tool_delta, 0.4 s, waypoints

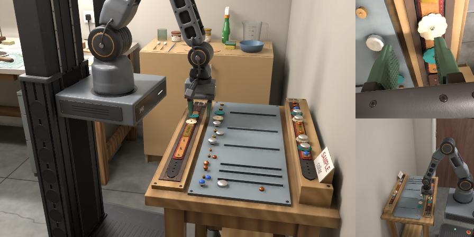R 70 479 1139, 0 100 0, -98 0 19, 48. Base. Camera 528, 0 41 91, 100 1 0

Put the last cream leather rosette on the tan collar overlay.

R459444507500499497501 B500500500
